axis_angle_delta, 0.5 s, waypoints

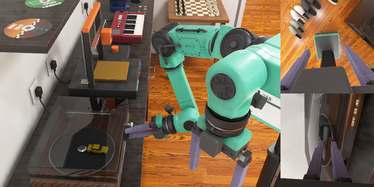R 228 -481 112, 61 -69 -38, -27 27 -92, 17. L 389 -32 429, 0 0 -100, 0 -100 0, 80. Camera 738 153 907, -53 -60 -60, -75 66 0

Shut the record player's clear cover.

right position: -1.2 1.3 0.5; rotation: 0.57 0.80 -0.15 0.3; gripper: 5.7
left position: 0.0 0.0 0.0; rotation: -0.69 -0.72 -0.07 0.1
